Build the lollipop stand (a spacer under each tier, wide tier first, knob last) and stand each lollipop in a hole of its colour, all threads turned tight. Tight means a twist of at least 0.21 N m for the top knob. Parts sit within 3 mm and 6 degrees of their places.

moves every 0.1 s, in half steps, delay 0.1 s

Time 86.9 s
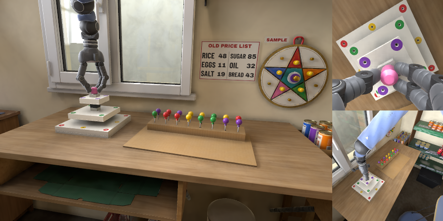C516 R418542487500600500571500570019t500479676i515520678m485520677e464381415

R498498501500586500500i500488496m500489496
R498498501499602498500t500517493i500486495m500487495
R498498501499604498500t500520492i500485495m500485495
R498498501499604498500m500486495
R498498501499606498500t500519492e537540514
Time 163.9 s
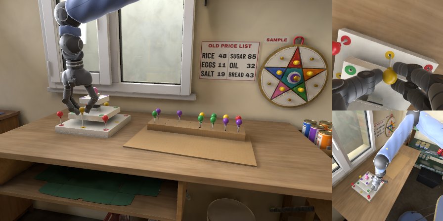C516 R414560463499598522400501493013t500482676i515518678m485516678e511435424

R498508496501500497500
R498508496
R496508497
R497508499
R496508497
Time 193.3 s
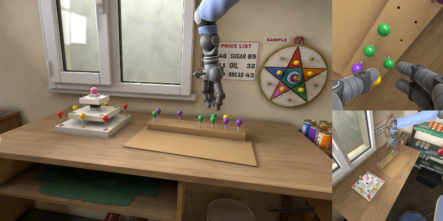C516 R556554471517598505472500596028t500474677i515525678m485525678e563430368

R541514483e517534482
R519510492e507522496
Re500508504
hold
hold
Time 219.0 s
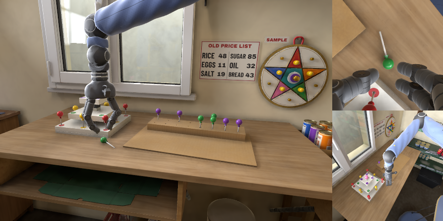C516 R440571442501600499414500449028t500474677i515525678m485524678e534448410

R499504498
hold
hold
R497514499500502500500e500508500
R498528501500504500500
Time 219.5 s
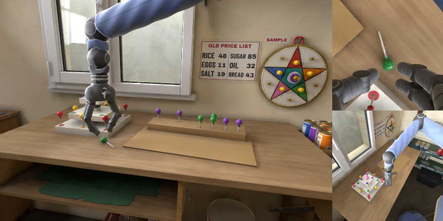C516 R440573442500600499413500450028t500474677i515525678m485524678e534450410

R499534498500504500500
R499530498
R498526496
R496518497
R497510499
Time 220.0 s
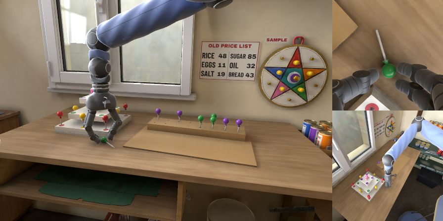C516 R440582442500600499412499452028t500474677i515525678m485524678e533455411

hold
Rt500504500i500495500m500496500
hold
Rt500504500i500495500
Rt500505500i500495500m500496500
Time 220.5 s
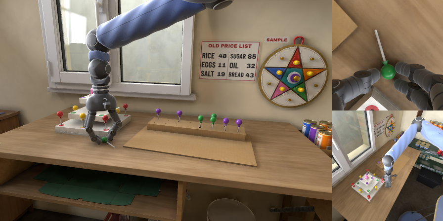C516 R440582442501600499412500452022t500476676i515521678m485521678e533456412

Ri500495500m500496500
Rt500499500i500499500m500496500
Rt500502499i500497499m500500499
R496502497t500506498i500495498m500498499
Rt500510497i500493497m500496498
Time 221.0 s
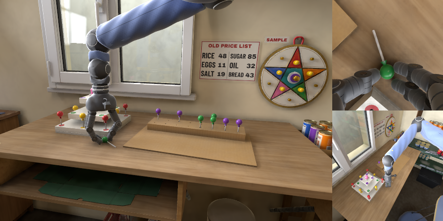C516 R440582442501600499412500452019t500477676i515519678m485517677e533455412

Rt500511496i500492497
R496488497t500510497m500496499
R496466497501500502500i500491497
R489440501505496504500t500508498e512464484
R476418502507490510500t500507498i500489497e516454478
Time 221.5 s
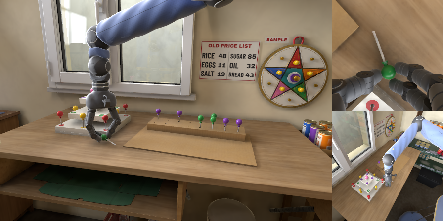C516 R440578442500600500412500452014t500480676i515520678m485513676e534454411

R454414507509486513500
R431424512510484515500
R415438518510484515500
R404454520510484515500e475492520
R399464522510484515500e468496526
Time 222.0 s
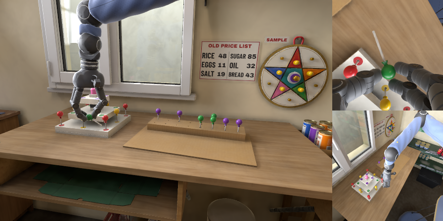C516 R424559446487599508420495440014t500480676i515520679m485512676e534445410

R398468525511484517500e470506525
R400470526509486518500e474514523
R402470532509486518500e474516523
R405472539509486518500e476520522
R407472547508486519500e479522520
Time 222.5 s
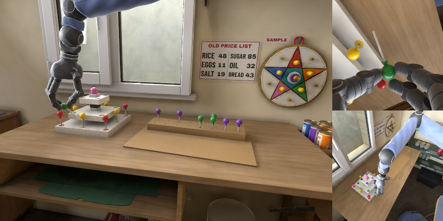C516 R397551454472595513431490429014t500480676i515520679m485512676e523444418

R413472558509486520500t500508497i500488496m500499500e480526518
R419476566509486520500e477528517
R428488573508486519500
R433512574508486519500
R445544563506486520500
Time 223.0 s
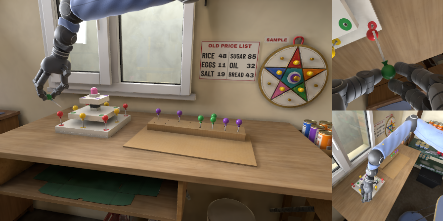C516 R375546471455588514443484419013t500480676i515520679m485512676e515449424

R464576542506488520500
R481584524507490517500
R496572509505494513500e516568492
R500554500502496508500
R501542497
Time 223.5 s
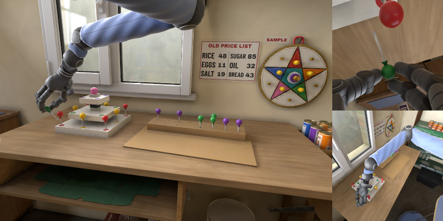C516 R368564479443581512454479414013t500480676i515520679m485512676e513468426

R499526498
hold
R499502498503502501500
hold
R499498498500500500500
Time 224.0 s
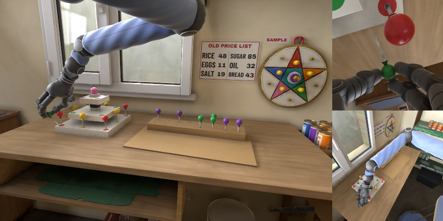C516 R368569479441580512454480414013t500480676i515520679m485512676e514473425

R497496499
hold
R499502498t500505499i500490497m500501501
R505508497t500504499i500491497m500503501
R507512496t500503499i500492497m500503501
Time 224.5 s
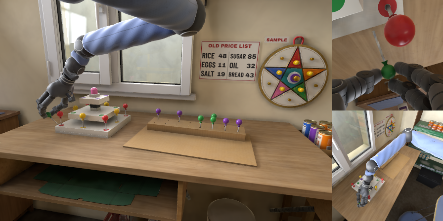C516 R368569479441580512454479414014t500480676i515520679m485512676e514473425

R507510496t500503499i500493498m500503501
R507508496t500502499i500494498
R507508496m500502500
R504502495499500494500m500502500
R501496497497500486500
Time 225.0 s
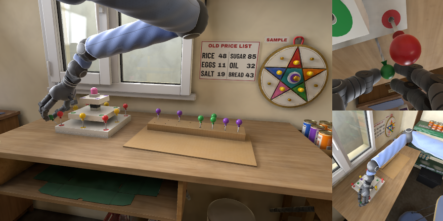C516 R371572478442580512454480414017t500478677i515519678m485515677e516475424

R498490501495500478500i500495499
R498490501496500475500
R500490500496500475500
R502490499496500475500e443448528
R502490499494500476500i500496498e435450528
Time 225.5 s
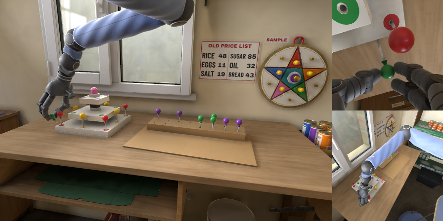C516 R372571479458590509451485414017t500478677i515519679m485517677e506465430

R501492497493500474500
R501494497495500473500
R499492498496500475500i500496499
R500492500496500475500
R502494499494500476500
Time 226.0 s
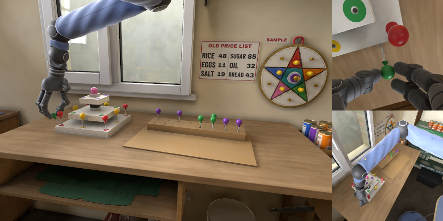C516 R373569479478598504448492415017t500478677i515519678m485517677e489453437

R502494499494500476500
R501496497496500475500
R499496498496500475500e414462514
R499496498495498473500e405446510
R502496499495500473500e402450507
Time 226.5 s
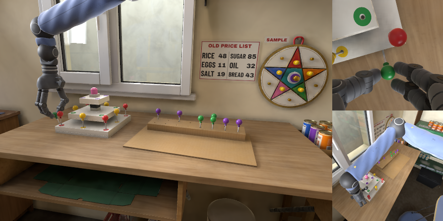C516 R375569479500600499447499415017t500479676i515519679m485517677e470445441

R502496499496500475500e404460503
R504496498494500476500e402462500
R504498498494500476500e399468497
R502498499497500481500
R499498498499500489500
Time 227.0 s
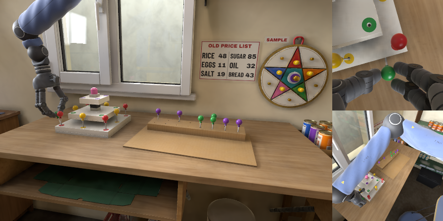C516 R376569478522597494448506415016t500479676i515519679m485517677e445432441

hold
hold
hold
hold
hold
R500500496
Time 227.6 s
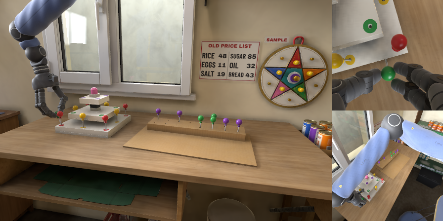C516 R377568478524597494448508415016t500479676i515519679m485517677e440432441

hold
hold
hold
Ri500495498
Rt500503499i500494498m500499500
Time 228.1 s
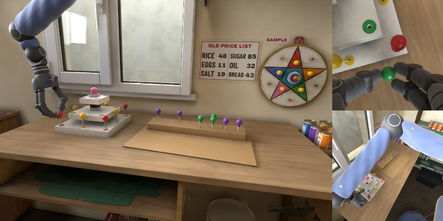C516 R377569478524597494448508415016t500479676i515519679m485517677e441432441

Rt500504499
hold
hold
R496492500i500494498
R491484500
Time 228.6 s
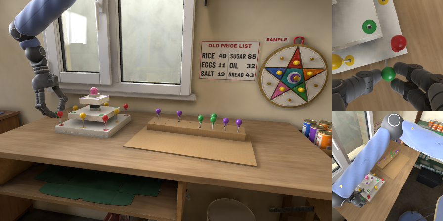C516 R377569478524597494448508415015t500479676i515518678m485516677e441432441

R487472500
R487464500
R487464500
R487468500e482472492
R491480500e482474492
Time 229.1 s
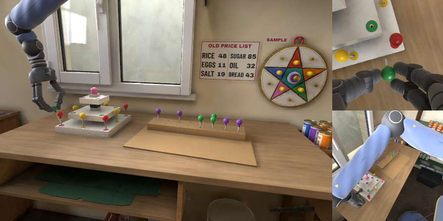C516 R374561479524597494448508415015t500479676i515518678m485516677e439428440

hold
R499498498
hold
hold
hold
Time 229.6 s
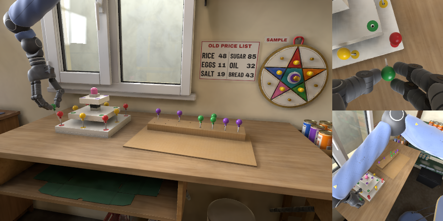C516 R373560479524597494448508415015t500479676i515518678m485516677e437424439

R503482496500496504500
R512466496501492511500
R530454493500488518500m500499500
R547452491502486524500
R561452490501484527500
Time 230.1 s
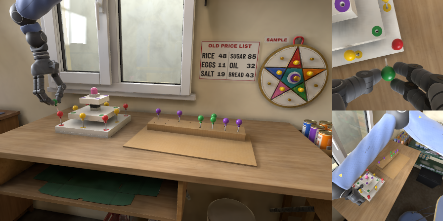C516 R377553478516599496453504412015t500479676i515518678m485515677e447420438

R567456489497484529500t500505499i500493498m500499500
R569464488497484529500t500506498i500492497m500498499e647494465
R564472488498486526500t500507498i500491497
R545490492497490520500t500508497i500490497m500497499
R524506494498494513500t500506498i500491497m500499500
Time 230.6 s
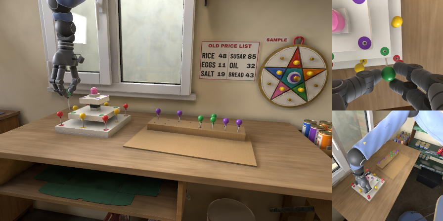C516 R394544476492600496467493406013t500480676i515518678m485514676e485415429

R508510498t500503499i500493498m500501501
R499504498498500501500
Rt500504498m500501500
Rt500503499i500494498m500501500
R499496498
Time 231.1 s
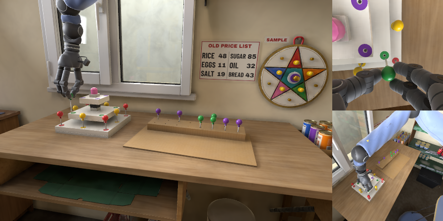C516 R396546475488599494469491406014t500480676i515518678m485514677e493418427

Rm500501500
hold
R496496500
hold
hold
